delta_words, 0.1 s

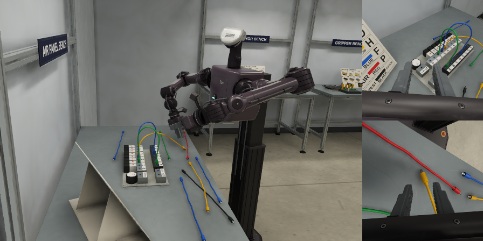R 31 653 1776, 34 91 -23, 59 -40 -70, 33. L -1 396 1194, -69 47 54, 61 0 79, 33. Base. Camera 742, 2 30 95, 100 -5 0

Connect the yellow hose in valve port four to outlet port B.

R down 2 near 3 ccw 3 close 4 L right 0 B500500500
